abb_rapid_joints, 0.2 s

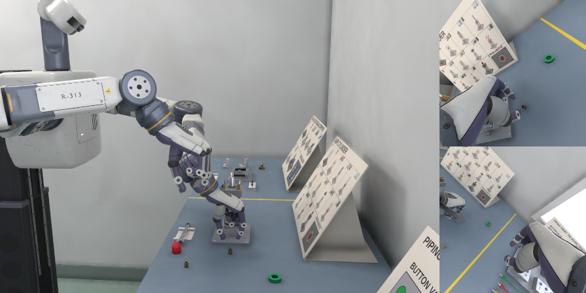R joints 129 83 -122 117 82 -61 26, 500 -370 273, 0 0 -100, 98 17 0, 12, tips 15 28 124, 16 66 126, 7 44 74, -10 40 66, -22 39 60. L joints 79 -5 -105 76 45 -79 102, 563 -121 56, 0 0 -100, -98 -18 0, 14, tips 15 -27 124, 15 -67 126, 6 -44 74, -10 -40 66, -22 -39 59. Torso joints 711. Base. Camera 629 -1146 517, -9 98 -20, 100 9 -1
T_ROB_R: MoveAbsJ [129.3,82.8,-121.8,116.8,82.1,-60.8,26.4], vmax, fine, tool0;
T_ROB_R: g_MoveTo 11.9;
T_ROB_R: Set_thumb [15.1,27.8,124.2];
T_ROB_R: Set_index [15.5,65.9,125.6];
T_ROB_R: Set_middle [6.5,43.6,73.8];
T_ROB_R: Set_ring [-10.3,40.3,65.6];
T_ROB_R: Set_little [-21.5,39.0,59.7];
T_ROB_L: MoveAbsJ [78.9,-4.6,-104.7,75.8,44.7,-79.0,102.2], vmax, fine, tool0;
T_ROB_L: g_MoveTo 13.7;
T_ROB_L: Set_thumb [15.0,-26.8,124.3];
T_ROB_L: Set_index [15.4,-67.1,125.6];
T_ROB_L: Set_middle [6.5,-43.9,74.1];
T_ROB_L: Set_ring [-10.1,-40.4,65.8];
T_ROB_L: Set_little [-21.6,-38.9,59.4];
Set_torso [710.7];
Set_base [0.0,0.0,0.0];

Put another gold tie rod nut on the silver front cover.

T_ROB_R: g_MoveTo 12.0;
T_ROB_R: Set_thumb [15.0,27.7,124.2];
T_ROB_R: Set_index [15.4,65.8,125.5];
T_ROB_R: Set_middle [6.5,43.1,73.3];
T_ROB_R: Set_ring [-10.3,40.3,65.7];
T_ROB_R: Set_little [-21.2,39.0,59.7];
T_ROB_L: MoveAbsJ [78.8,-4.8,-104.7,75.6,44.7,-79.3,102.5], vmax, fine, tool0;
T_ROB_L: g_MoveTo 13.5;
T_ROB_L: Set_thumb [14.6,-26.8,124.5];
T_ROB_L: Set_index [15.0,-67.5,125.9];
T_ROB_L: Set_middle [6.4,-43.8,74.1];
T_ROB_L: Set_ring [-10.4,-40.0,65.5];
T_ROB_L: Set_little [-21.1,-39.0,58.9];
